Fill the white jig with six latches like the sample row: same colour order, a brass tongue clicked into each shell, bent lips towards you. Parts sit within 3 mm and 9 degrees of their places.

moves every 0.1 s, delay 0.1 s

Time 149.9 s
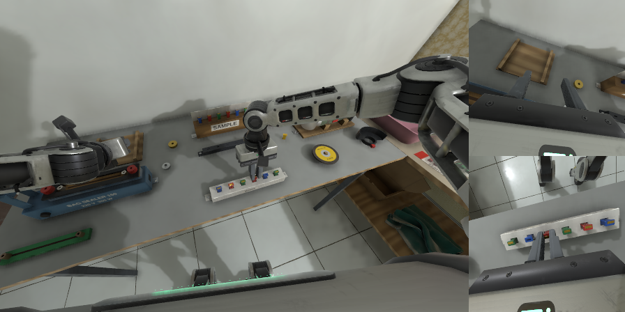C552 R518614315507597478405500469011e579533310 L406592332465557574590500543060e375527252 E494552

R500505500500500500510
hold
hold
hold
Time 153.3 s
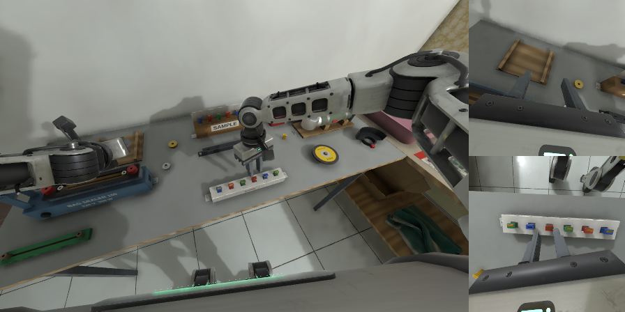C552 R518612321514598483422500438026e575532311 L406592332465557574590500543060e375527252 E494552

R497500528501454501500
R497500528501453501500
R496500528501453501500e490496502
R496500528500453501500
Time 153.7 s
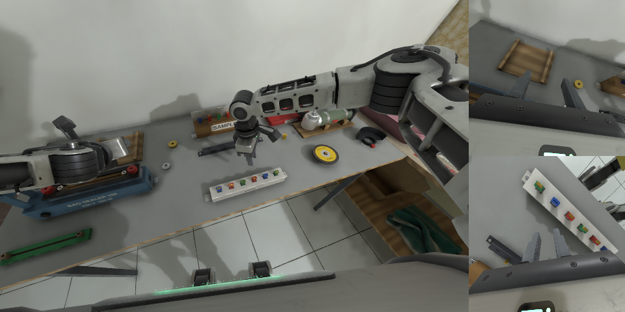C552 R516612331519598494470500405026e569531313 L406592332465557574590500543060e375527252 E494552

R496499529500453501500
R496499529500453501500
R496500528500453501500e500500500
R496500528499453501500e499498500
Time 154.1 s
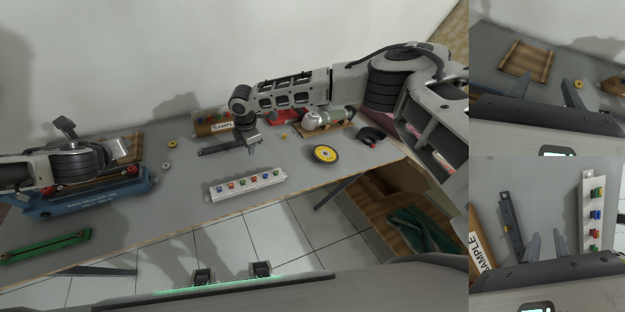C552 R514611345516598509546500411026e566530313 L406592332465557574590500543060e375527252 E494552

R496500528499452501500
R496500528499452501500
R496501527499453500500
R496500525499457500500
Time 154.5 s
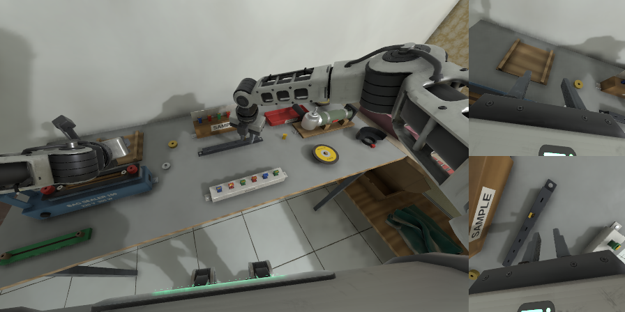C552 R512611358506599515593500463026e566531313 L406592332465557574590500543060e375527252 E494552

R497501522499463500500
R498501517500471500500e492504501
R498502511500479500500
R499501508500487500500
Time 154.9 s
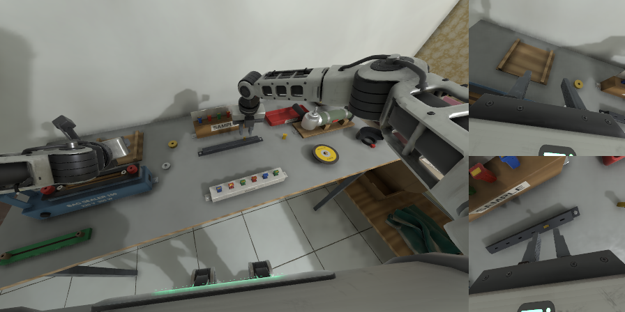C552 R511612367498599514599500517026e563535313 L406592332465557574590500543060e375527252 E494552

R500503505500492500500
R499503503500495500500
R499503501
hold
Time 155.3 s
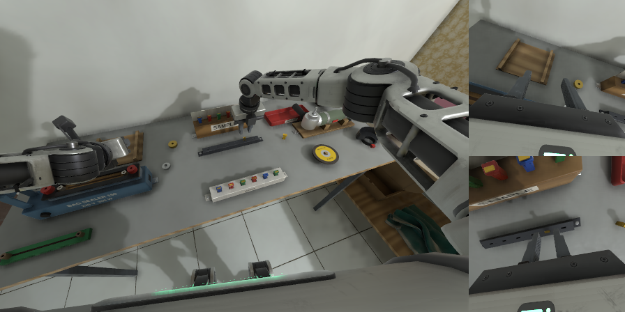C552 R510613370496599513595500531026e561536313 L406592332465557574590500543060e375527252 E494552

hold
hold
R500507500
R500514500
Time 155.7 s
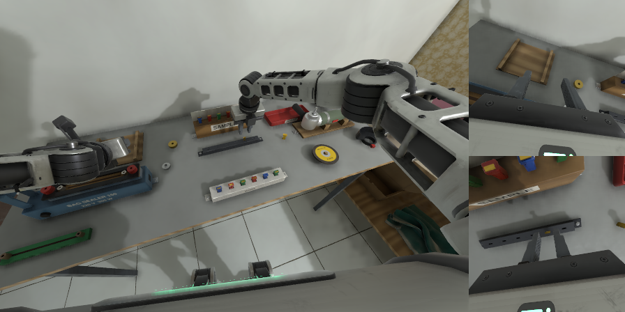C552 R510613370495599513595500531026e561536313 L406592332465557574590500543060e375527252 E494552

R500516500
R501513500
R500509500
R500506500501500500474
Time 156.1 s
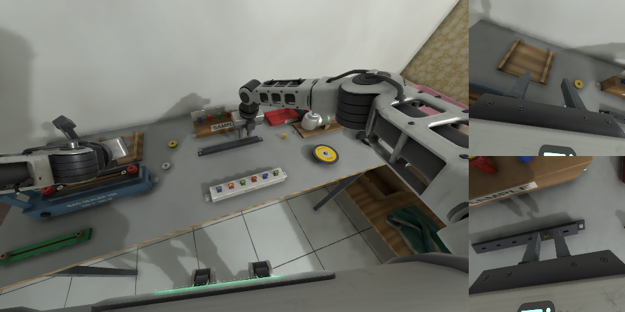C552 R511619370496599513595500531026e559540313 L406592332465557574590500543060e375527252 E494552

hold
hold
hold
R500499500
R500495500500501500500
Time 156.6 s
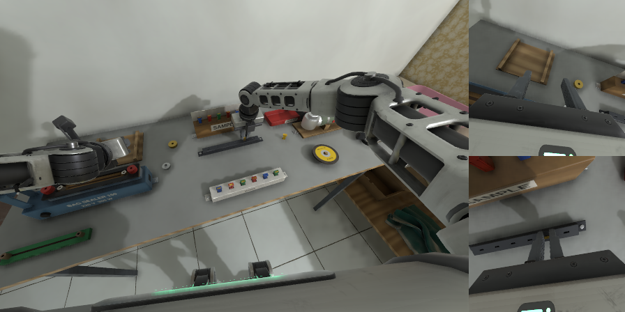C552 R510620369496599514595500531011e559541313 L406592332465557574590500543060e375527252 E494552

R500489501500503500500
R500482499499507500500
R501478496499513500500
R504479489498526500500e507480502
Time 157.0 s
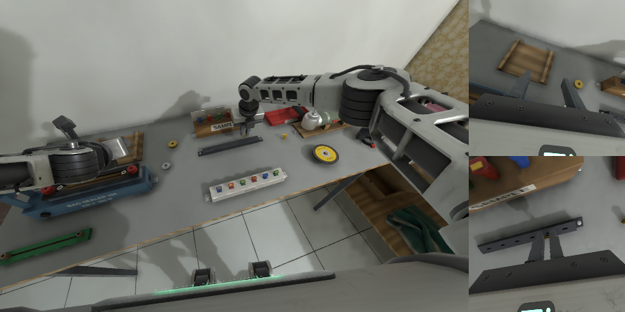C552 R510615369496599514597500524011e560538313 L406592332465557574590500543060e375527252 E494552

R507484481496538500500
R508490476495544500500
R508495474496546501500
R508497474496547502500
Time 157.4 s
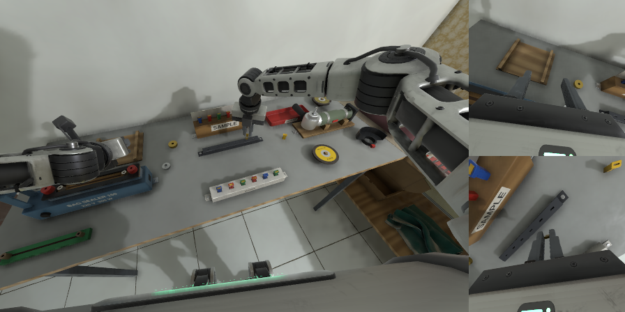C552 R513609361503600509595500468011e565532313 L406592332465557574590500543060e375527252 E494552

R509498474497547503500e518492497
R509498473498547502500
R508498473498548501500
R508498473499548500500
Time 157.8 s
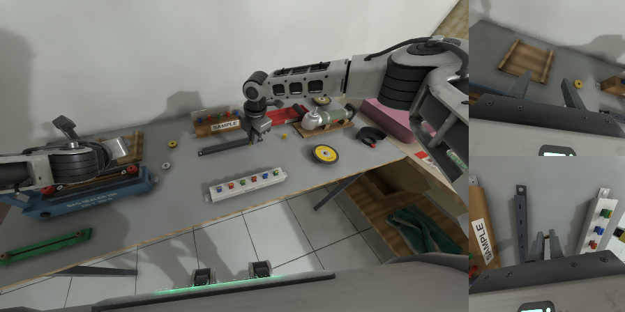C552 R517608349504600503552501415011e572528312 L406592332465557574590500543060e375527252 E494552

R509498474500548499500e515492495
R509498474500548497500e509490497
R508498474499547496500
R508498473498547495500
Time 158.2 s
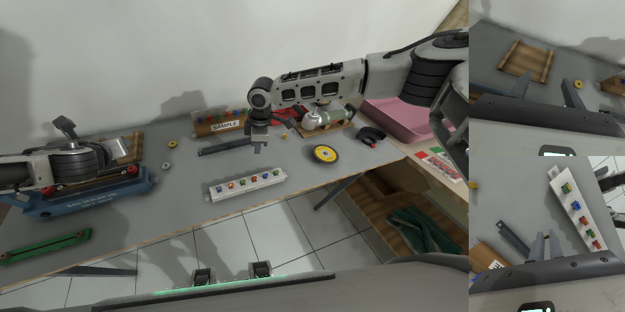C552 R521607338507600499484501401011e578526311 L406592332465557574590500543060e375527252 E494552

R509497473497547494500
R509498474495546494500e505496498
R508499476495543496500
R506501480496536497500
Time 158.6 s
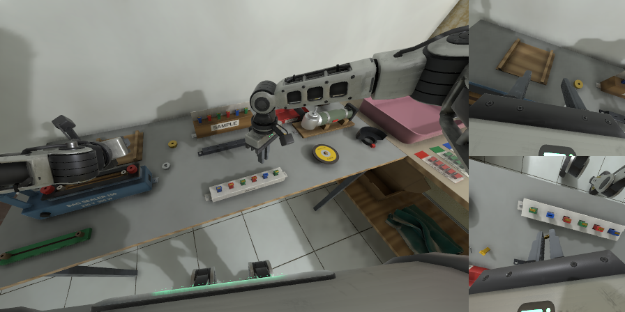C552 R524606328511599489431500428011e581524310 L406592332465557574590500543060e375527252 E494552

R504502484496528498500
R503504489497519499500
R502505494498512499500
R501506497
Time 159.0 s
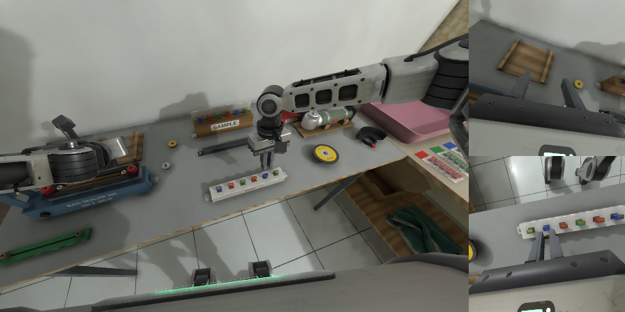C552 R527606321508598480407500464011e585525308 L406591332465557574590500543060e375527251 E494552

R500505499500501500500
R500503500
hold
hold
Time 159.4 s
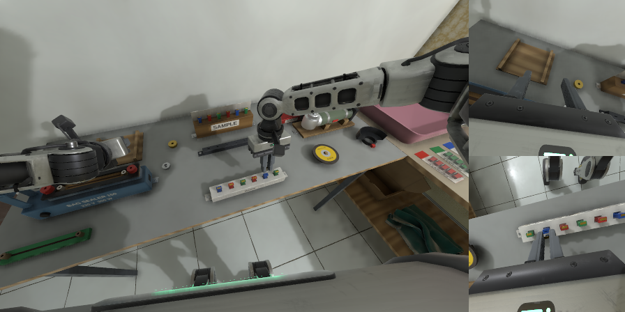C552 R527608320507597479405500468011e585527308 L406591332465557574590500543060e375527251 E494552

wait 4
R501502498
R503504496
R503505496
R502504498
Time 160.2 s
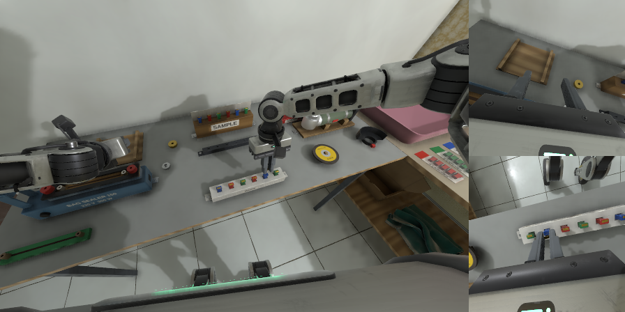C552 R528609319508597479405500468011e586527308 L406592332465557574590500543060e375527252 E494552

R500504499
R500505500
R500506500
R500506500
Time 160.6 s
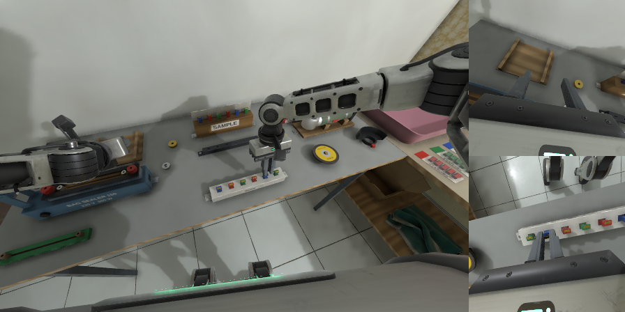C552 R528611319507597479405500468011e586528308 L406592332465557574590500543060e375527252 E494552

R500504500
hold
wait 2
R500503500
R500506500
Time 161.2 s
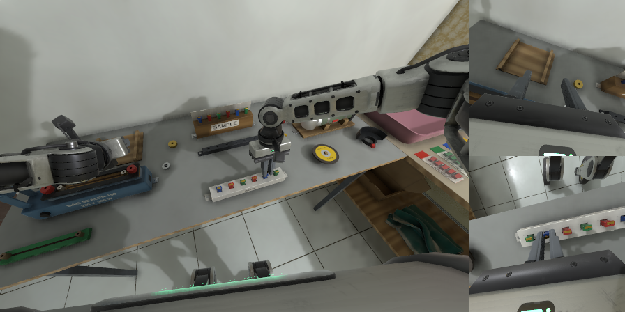C552 R528613318507597479405500468011e585529308 L406591332465557574590500543060e375527252 E494552

R500506500
R500505500500500501510
hold
hold
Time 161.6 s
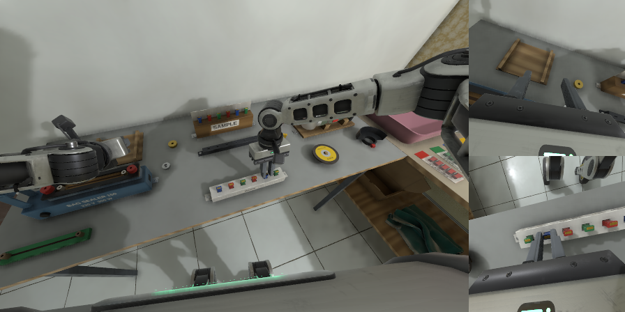C552 R528615318507597479405500468022e585530308 L406592332465557574590500543060e375527252 E494552

R500497500
R501495499
R501495498
R501496498500501500479
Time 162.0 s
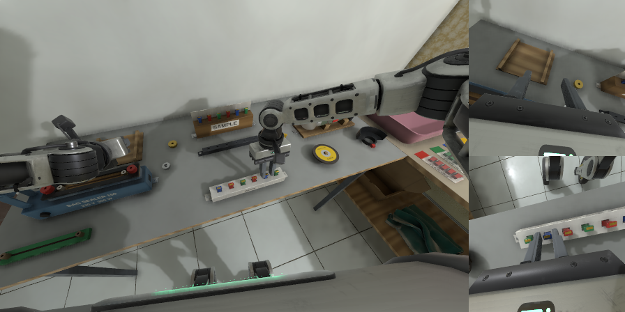C552 R528614318507598479405500468021e586530307 L406592332465557574590500543060e375527251 E494552

hold
hold
hold
R500501500
R500503500
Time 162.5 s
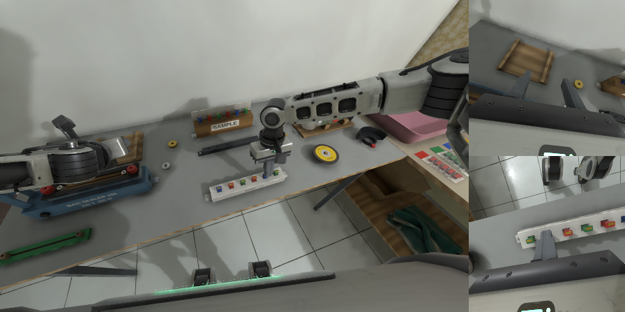C552 R528613318506598479405500469000e587529307 L406592332465557574590500543060e375527252 E494552

R500506500
R500508500
R500509500e495502502
R501509500
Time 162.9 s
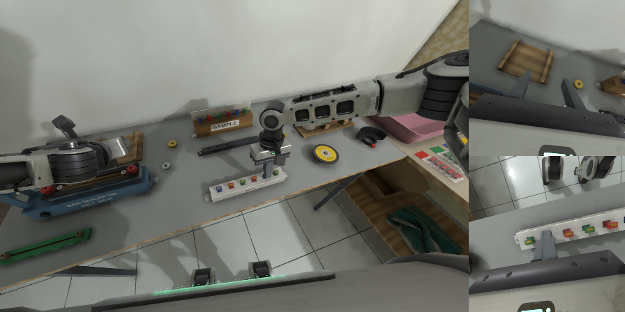C552 R528615318506598479405500469000e586530307 L406591332465557574590500543060e375527252 E494552

R501511500
R501513500
R501515499
hold
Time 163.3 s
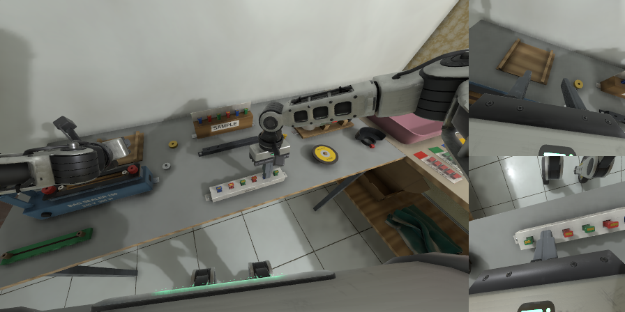C552 R528616319506598479405500469000e585531308 L406592332465557574590500543060e375528252 E494552

hold
R502511499
R502507499
R502502499
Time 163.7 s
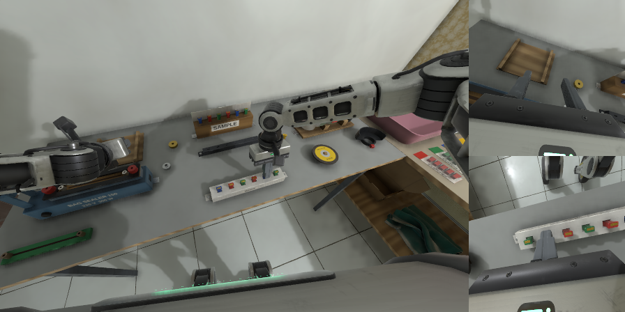C552 R528616319506598479405500469000e585531308 L406592332465557574590500543060e375528252 E494552

R501497499499499499500
R502491500499498499500
R503486502499495500500
R509483506496485499500
